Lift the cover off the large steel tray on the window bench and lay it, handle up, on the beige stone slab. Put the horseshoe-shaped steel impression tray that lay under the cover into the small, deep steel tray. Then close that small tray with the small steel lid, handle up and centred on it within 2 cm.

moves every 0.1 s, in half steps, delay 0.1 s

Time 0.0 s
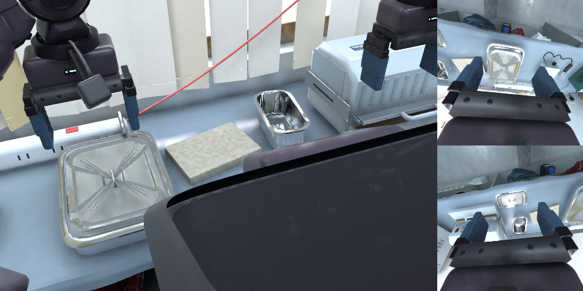C538 R563573382501600500406501467094e645557382 L455573352500600499405500468094e390554303

hold
R489504502
R472510505502500500494e476498523
R446518511
R422528518502500500495
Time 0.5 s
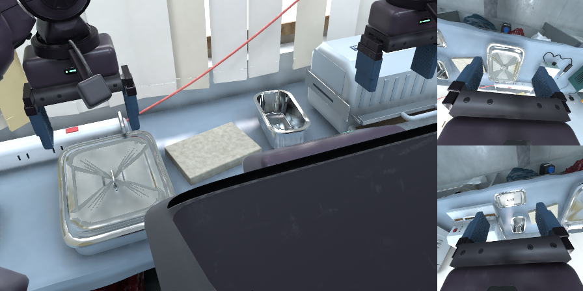C538 R557575383501600501406501467088e640556386 L455573352500600499405500468094e390553303

R403534519504500501500
R394536521503500503496
R392536521505500503500e402484548
R391538523505500503495e403486542
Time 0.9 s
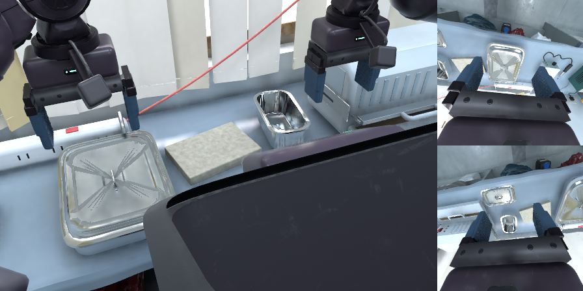C538 R536582387500600503406501467079e622553398 L455573352500600499405500468094e390553303

R391538523e398490537
R391538523503500503495
R391536523505500503500
R392536521505500503496
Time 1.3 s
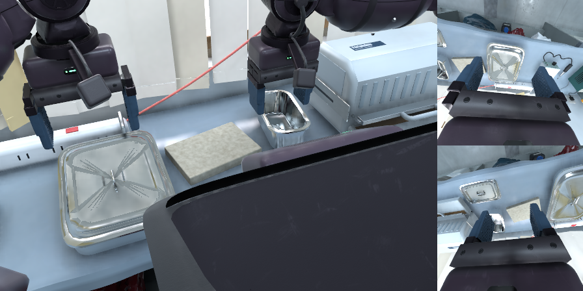C538 R514590391499600506406501467069e600553405 L455573352500600499405500468094e390554303

R391538523505500503500e399508518
R391538525505500503495e400510513
R391536523e398510506
R391538523504500501495e397514502
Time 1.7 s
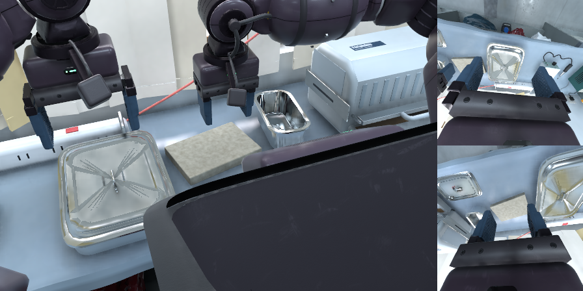C538 R492598396497600508406500467060e579555408 L455573352500600499405500468094e390553303

R391538523506500501500
R391538525505500503496
R391538523505500503500
R391542523505500503495
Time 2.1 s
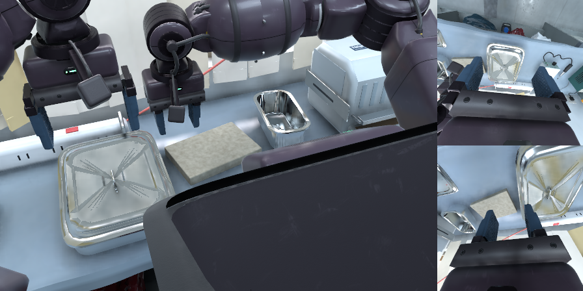C538 R469606400497599511406500467051e558560407 L455573352500600499405500468094e390553303

R393546523505500503500
R395550524505500503496e404532470
R402550523506500501500
R406550520506500501500
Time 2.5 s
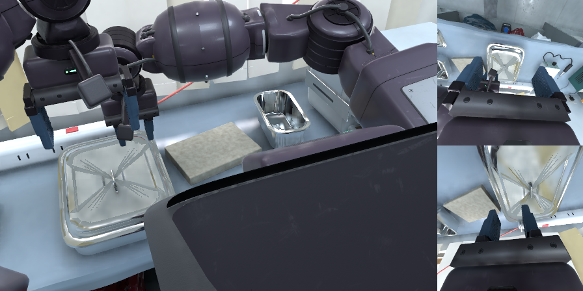C538 R448616404496599514406500467042e538567401 L455573352500600499405500468094e390553303

R424544516505500503500
R447534514
R471518509
R488506505502500500497
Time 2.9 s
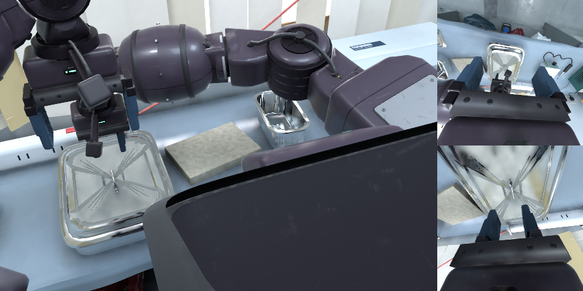C538 R436623406494599516405500467042e526574396 L455573352500600499405500468094e390554303

R497500503502500500497
hold
R500500500
hold
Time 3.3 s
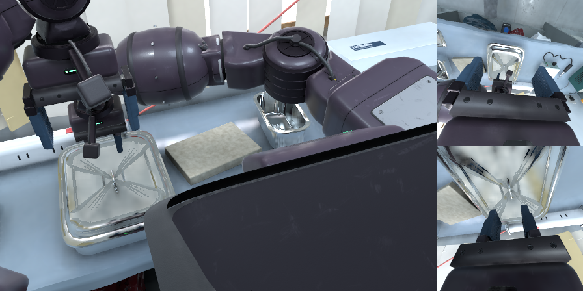C538 R436623407494598517405500467039e526574396 L455573352500600499405500468094e390554303

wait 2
R500502500
R500516500
R499534498500498500497
R499556496
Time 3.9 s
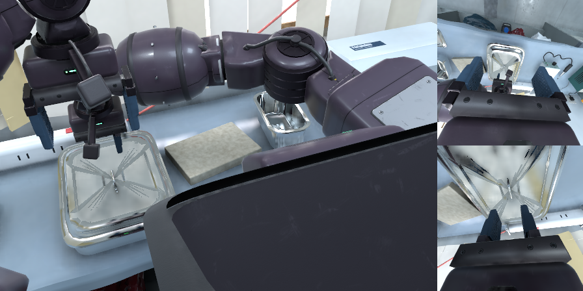C538 R436625407494598517405500467039e526576396 L455573352500600499405500468094e390553303

R497566495500498500500
R499560496
R498548500500498500500
R500536500
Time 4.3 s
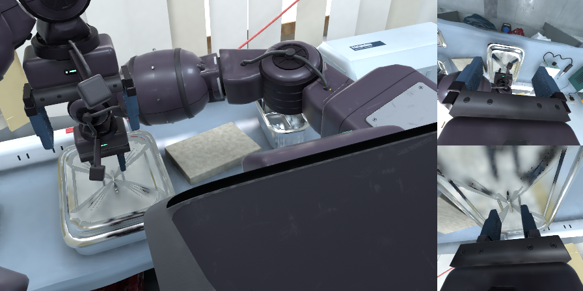C538 R435638406494598517406500466036e525582397 L455573352500600499405500468094e390554303

R500532500
R500518502
hold
hold
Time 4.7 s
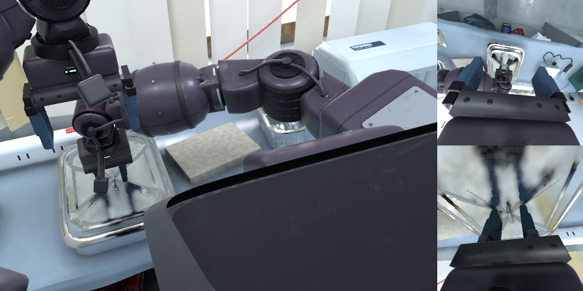C538 R435642406494598516406500466036e525584397 L455573352500600499405500468094e390554303

hold
R500504500
R500508500
hold
hold
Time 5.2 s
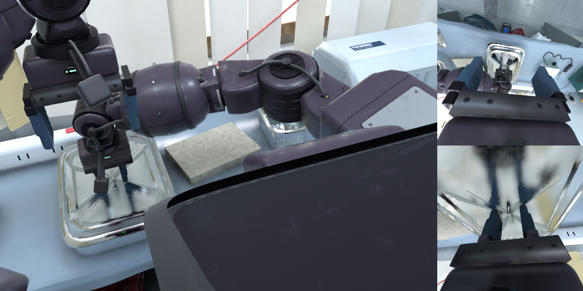C538 R435642406494598517406500466036e524584397 L455573352500600499405500468094e390553303

hold
R500500500
R500494500500500500464
hold
R500494500
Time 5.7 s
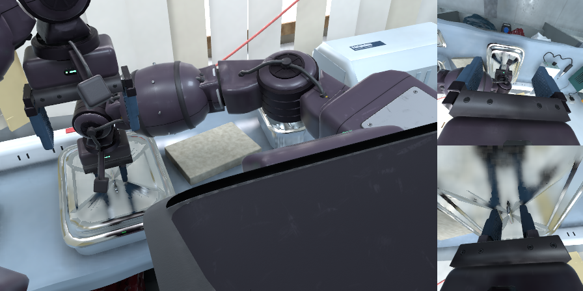C538 R435642406494598516406500466036e525584397 L455573352500600499405500468094e390554303

hold
hold
hold
hold
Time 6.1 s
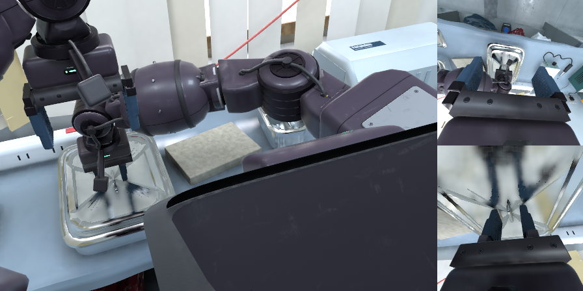C538 R435642406494598516406500466036e525584397 L455573352500600499405500468094e390554303

hold
hold
hold
hold
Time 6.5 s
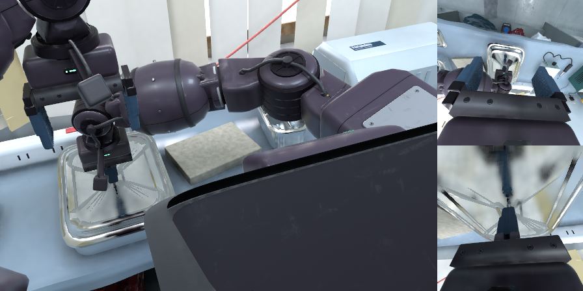C538 R435641406494598517406500466000e525584397 L456573352500600499405500468094e390553303

hold
R500500500
R506490499
R520476503
R545462509
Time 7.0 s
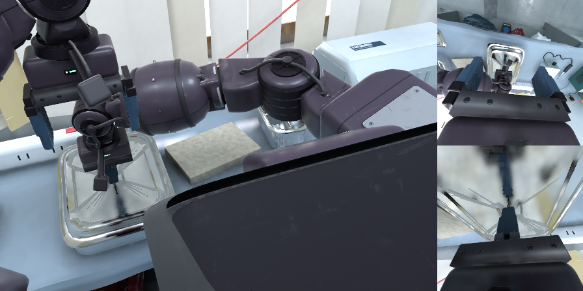C538 R437639406494598516406500466000e527582398 L455573352500600499405500468094e390554303

R571460513
R589472522
R598486530e596472544
R600500539e597480540
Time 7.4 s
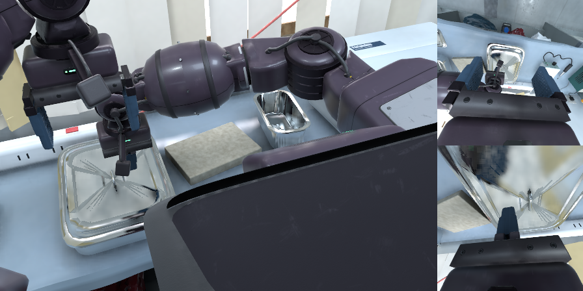C538 R453633411494598517406500465000e543575407 L455573352500600499405500468094e390554303

R601506543e596488536
R598512547e596496530
R594516552
R589518559
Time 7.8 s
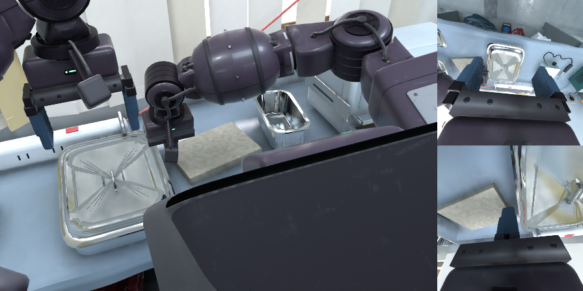C538 R471635419494598517406500466000e563574413 L455573352500600499405500468094e390554303

R581524565
R562528573
R542530574
R516534560
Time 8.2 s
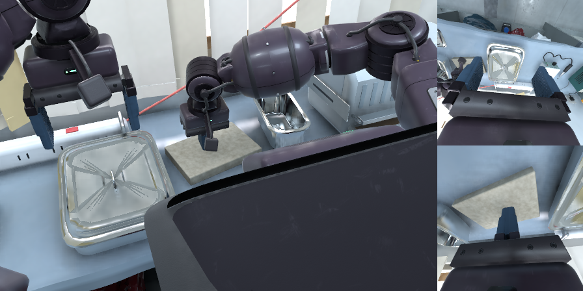C538 R486640433494598516406500465000e575578416 L455573352500600499405500468094e390554303

R500536541
R493536519
R496530507
R498518501
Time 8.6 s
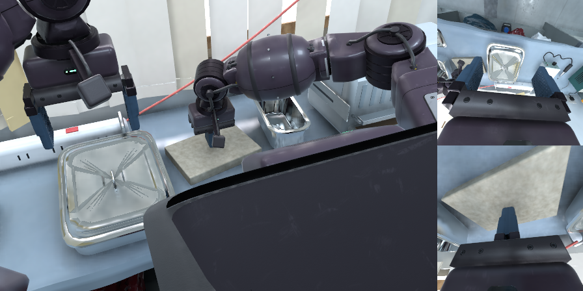C538 R486647440494599516406500466000e573583417 L455573352500600499405500468094e390554303

hold
hold
hold
R491488494498500500510
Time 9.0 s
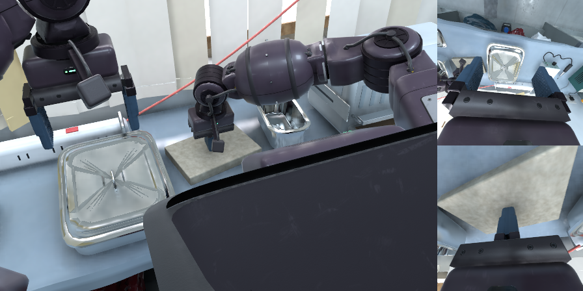C538 R486648440494598516406500466000e573583417 L455573352500600499405500468094e390554303

R481472485496500499522
R465450475496500499500e469470490
R452438468494500499531
R436440458493500496500
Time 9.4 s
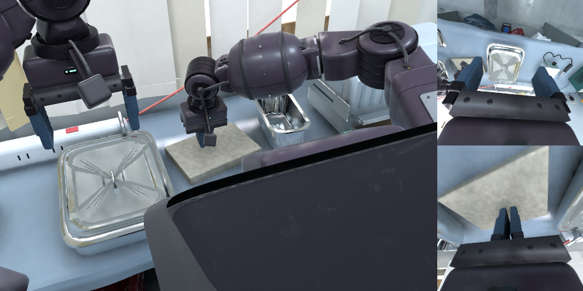C538 R480639436495599513406500466020e567579415 L456573352500600499405500468094e390553303

R424454450493500496513
R412470446492500498500
R409482443492500498500
R407492442492500498500
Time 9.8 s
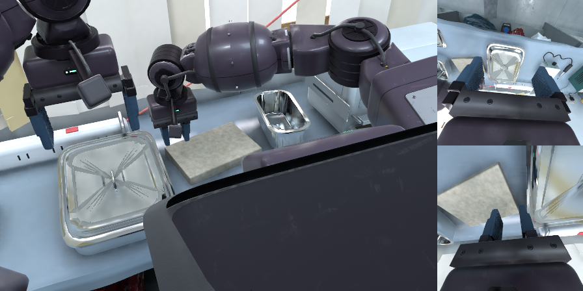C538 R463632425497600508406500466033e551577410 L455573352500600499405500468094e390553303

R407496442493500496504
R407498442493500496500
R409500443492500498500
R420514449494500499500
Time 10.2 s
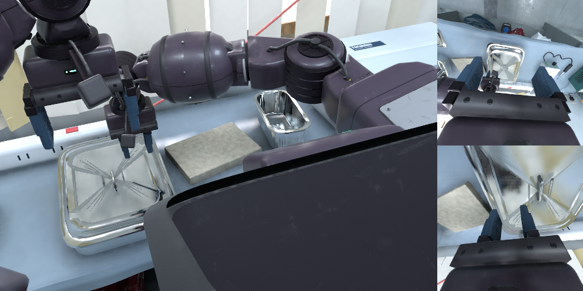C538 R444631413500600502406500466037e531581401 L455573352500600499405500468094e390553303

R436530460496500499500
R461544476
R484548490
R499544498e498516501
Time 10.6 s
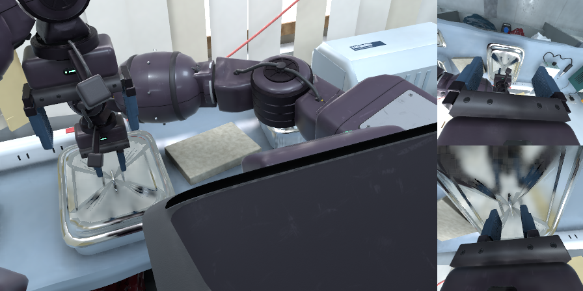C538 R435639407500600500406500466037e521587395 L455573352500600499405500468094e390554303

R500534500
R500518500
L500500500
R502504500
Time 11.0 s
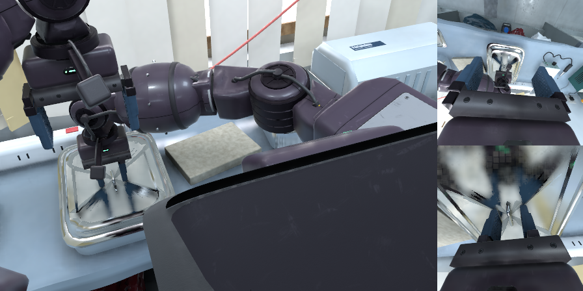C538 R435643407500600500406500466037e521588395 L455573352500600499405500468094e390554303

hold
hold
R500500500
R500496500500500500463
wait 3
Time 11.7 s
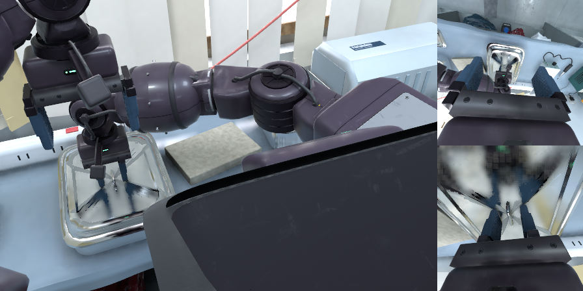C538 R435643407500600500406500466026e521588395 L455573352500600499405500468094e390554303

hold
hold
hold
hold
R508486502
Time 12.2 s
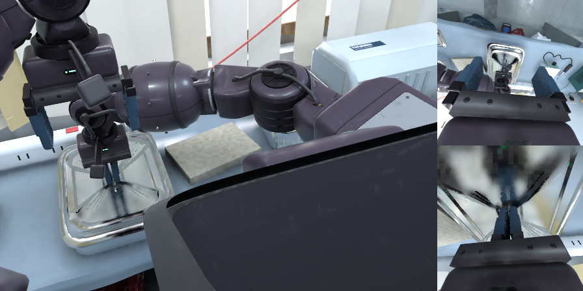C538 R435643406500600500406500466005e521588395 L455573352500600499405500468094e390554303

R520472503
R546458507
R571458511
R592468520
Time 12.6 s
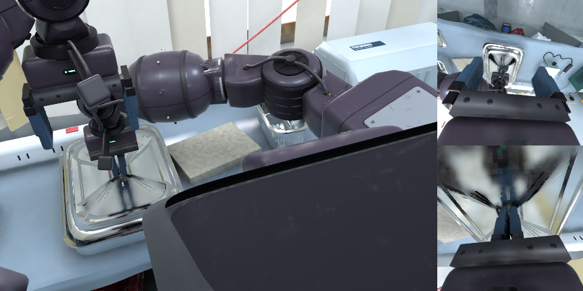C538 R443636408500600501406500466005e531582401 L455573352500600499405500468094e390554303

R600484529
R600496537
R599502543498500500500e596488538
R597508548e591492531
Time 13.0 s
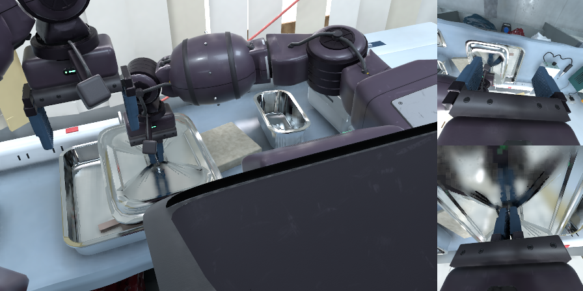C538 R463634415500600500406500465005e551578411 L455573352500600499405500468094e390554303

R594512554e588498526
R589518559500498498500e581508522
R581522565e572512518
R562526573500500500500e551516512
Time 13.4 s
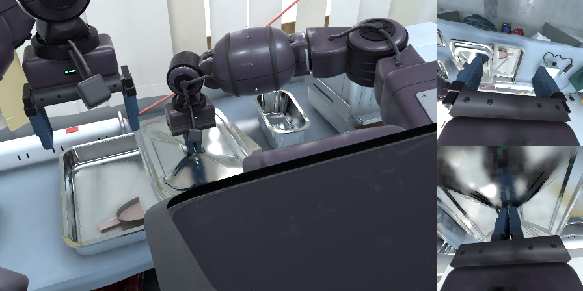C538 R481638427500600500407500464005e568579415 L455573352500600499405500468094e390554303

R544528574
R519534558500502500500
R501538539
R493536519
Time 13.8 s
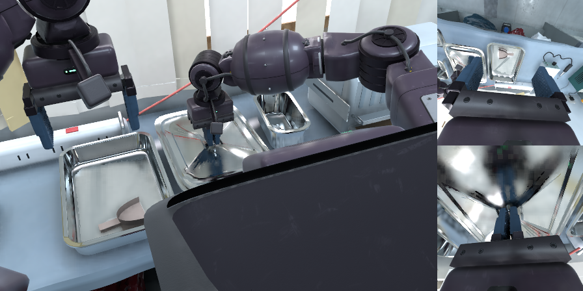C538 R487645440500600500406500465005e570584417 L455573352500600499405500468094e390554303

R494528507
R498516500
hold
hold
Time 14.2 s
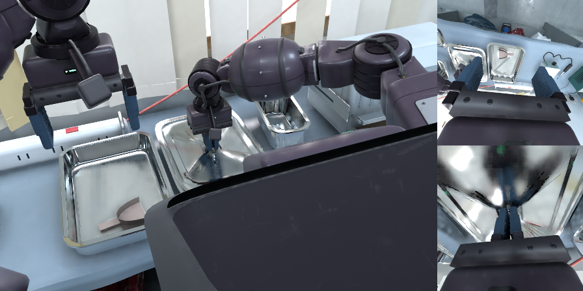C538 R486648441500600500406500465005e569586417 L455573352500600499405500468094e390554303

hold
R500500500
R498498500500500500518
hold
hold
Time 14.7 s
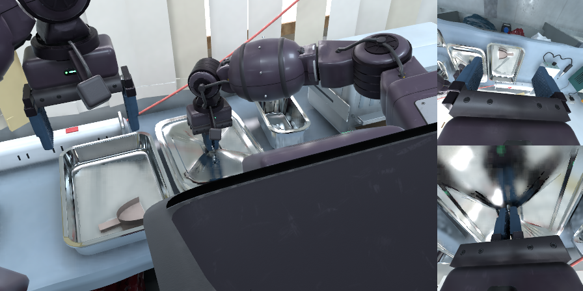C538 R486648441500600500406500465005e569586417 L455573352500600499405500468094e390554303

hold
hold
hold
R502498500
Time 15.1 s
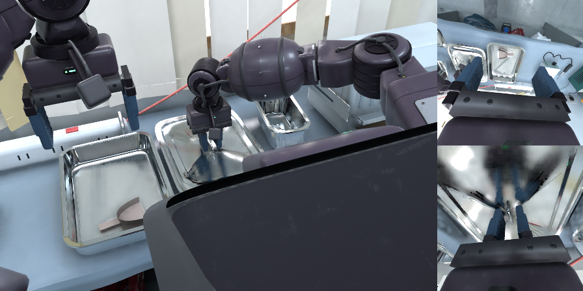C538 R486648441500600500406500465023e569586417 L455573352500600499405500468094e390554303

R502484500
R499466498500502500500
R490444489500506500500
R480438479498512500503
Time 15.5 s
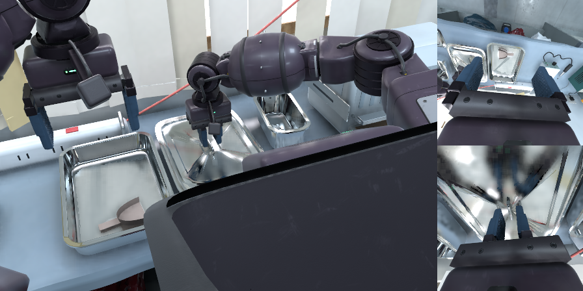C538 R485642440500600500406500467023e569583416 L455573352500600499405500468094e390554303

R462452460498528500500
R448478442496544499506e456478487
R435494429494552499500e446484485
R432500426494554501500e444490484
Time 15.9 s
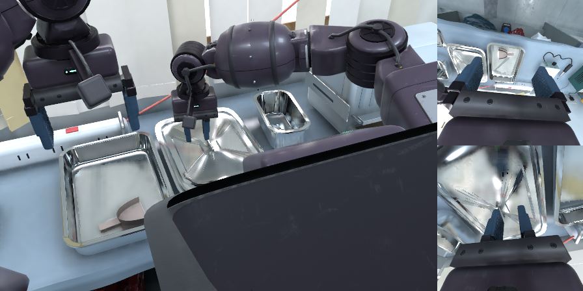C538 R476635429500600498400500493029e561578414 L455573352500600499405500468094e390554303

R432502424496554501500
R432504424496554501505
R432502424496554501500
R430502423495554503500
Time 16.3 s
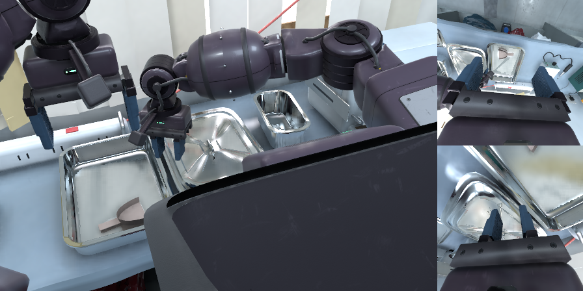C538 R462636413499600495405500532034e549578410 L455573352500600499405500468094e390554303

R432502426495556503500
R432502426495556503505e442492469
R432502426495554503500e441488465
R432500426497552505500
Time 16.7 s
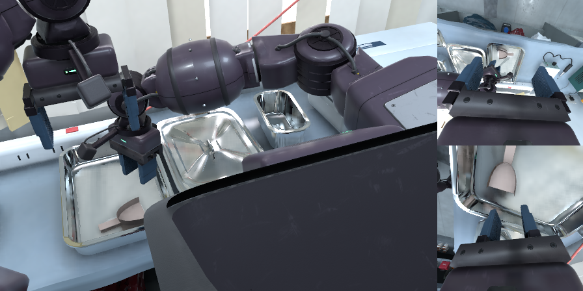C538 R448636398495600493425500566039e537576404 L455573352500600499405500468094e390554303

R435502429497550505500
R441502436497546503500
R454502452497536503500
R469500468500524502503
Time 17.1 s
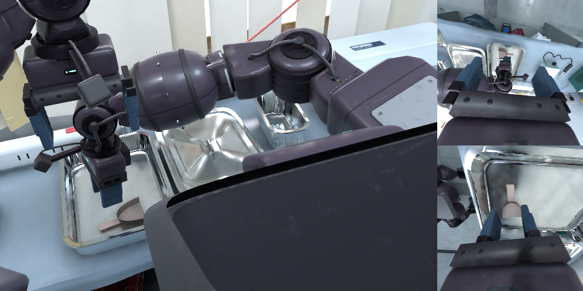C538 R436637384490599494449500586039e527575397 L455573352500600499405500468094e390554303

R485500486500512502500
hold
hold
R502500500
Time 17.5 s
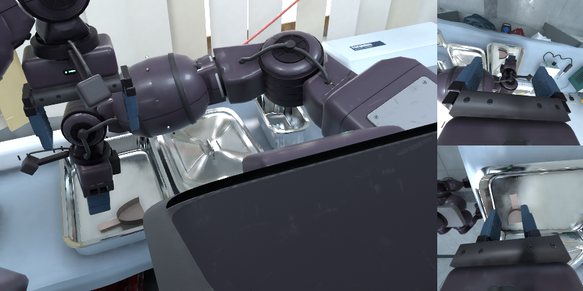C538 R434637383489599494454500589042e525575395 L455573352500600499405500468094e390554303

hold
hold
hold
R497516503
R495534505500502500497
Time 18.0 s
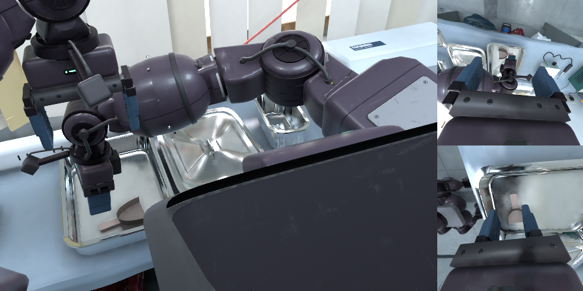C538 R434637383489599494454500589042e525576395 L455573352500600499405500468094e390554303

R494554507
R494562507
R495560505
R495548503
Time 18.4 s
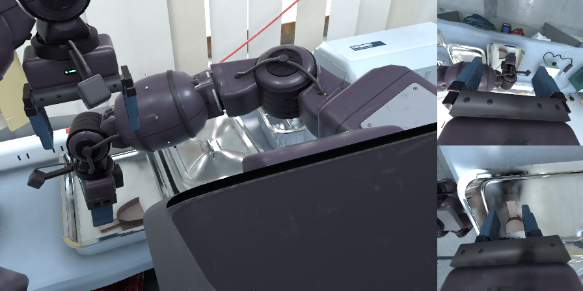C538 R433649384489599494455500589039e523583395 L455573352500600499405500468094e390554303

R498538501
R498532500
R500520498
R500508500
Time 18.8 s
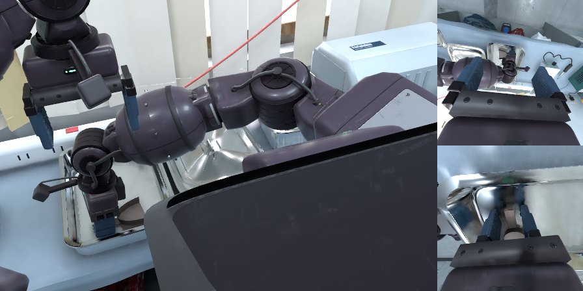C538 R432655384489599494455500589039e522587395 L455573352500600499405500468094e390554303

R500504500
hold
hold
R500502500
R500500500500500500460
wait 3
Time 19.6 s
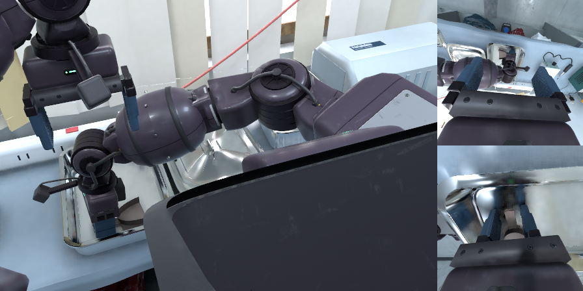C538 R432655384489599494455500589039e522587395 L455573352500600499405500468094e390554303

hold
hold
hold
hold
